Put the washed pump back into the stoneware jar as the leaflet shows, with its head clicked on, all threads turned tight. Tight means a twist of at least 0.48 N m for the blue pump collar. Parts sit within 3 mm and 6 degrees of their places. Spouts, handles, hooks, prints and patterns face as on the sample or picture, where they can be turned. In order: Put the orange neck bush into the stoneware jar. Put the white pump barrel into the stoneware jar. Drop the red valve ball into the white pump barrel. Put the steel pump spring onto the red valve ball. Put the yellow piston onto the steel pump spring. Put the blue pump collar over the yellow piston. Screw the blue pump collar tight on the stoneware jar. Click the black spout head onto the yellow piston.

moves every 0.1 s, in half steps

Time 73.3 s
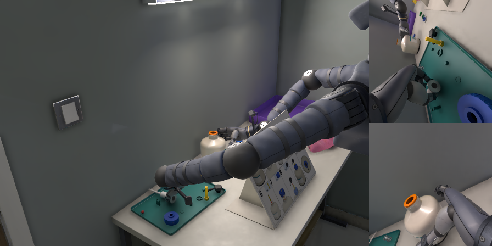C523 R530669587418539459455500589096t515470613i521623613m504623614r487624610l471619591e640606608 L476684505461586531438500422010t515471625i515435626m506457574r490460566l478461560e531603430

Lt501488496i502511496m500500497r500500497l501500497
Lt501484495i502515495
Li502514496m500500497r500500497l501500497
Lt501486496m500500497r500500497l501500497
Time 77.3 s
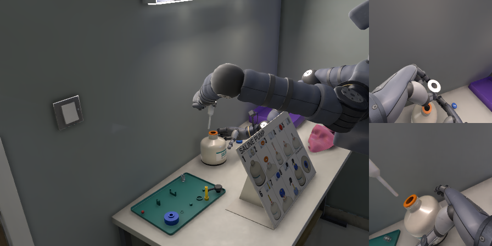C523 R530669588418539459455500589096t515470613i521623613m504623614r487624610l471619591e640606608 L522619581548563561575507434009t515469624i515436625m507455563r490457556l478458550e526560463

L511512514503482478500
L502514506501488484500
L500512500501492492500
hold
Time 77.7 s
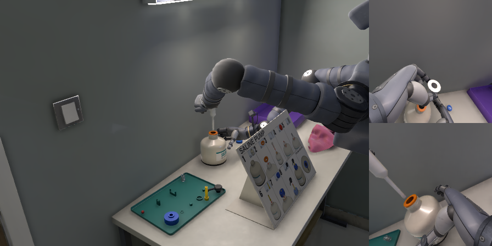C523 R530670587418539459455500589096t515470613i521623613m504623614r487624610l471619591e640606608 L522622583548557566581500441009t515469624i515436625m507455563r490457556l478458550e527557467

L500500500500500500500
hold
L500500500
hold
hold
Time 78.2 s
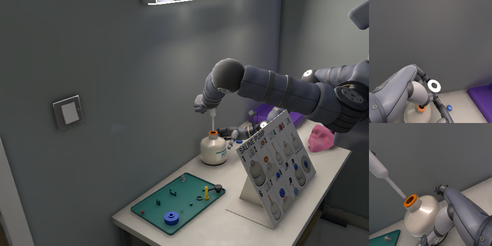C523 R530669587418539459455500589096t515470613i521623613m504623614r487624610l471619591e640606608 L522622583549558566580500441009t515469624i515436625m507455563r490457556l478458550e527558467

L502506499504500499500
L500516497507500500500
L498532497507500500500
L497546500
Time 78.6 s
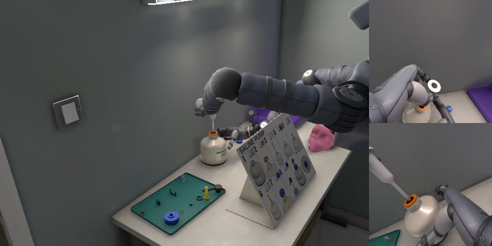C523 R530669587418539459455500589096t515470613i521623613m504623614r487624610l471619591e640606608 L522627582549554568580502441009t515469624i515436625m507455563r490457556l478458550e525563466

L500564500
L502572499
L500568500
L500558500
